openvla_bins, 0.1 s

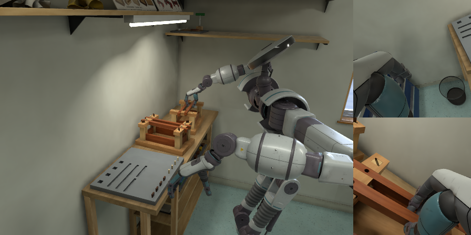R 121 -103 2266, -5 93 37, -95 -16 25, 16, tips 21 39 153, 30 75 154, 6 76 154. L 54 291 1044, -2 93 37, 100 1 2, 119, tips 22 14 152, 30 -130 154, 6 -130 154. Base. Camera 920, 2 -93 -37

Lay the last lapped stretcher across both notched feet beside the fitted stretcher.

128 129 128 128 128 128 3 128 128 128 128 128 128 128 128 128 128 128 128 128 128 128 255 128 128 128 128 128 128 128 128 128 128 128 128
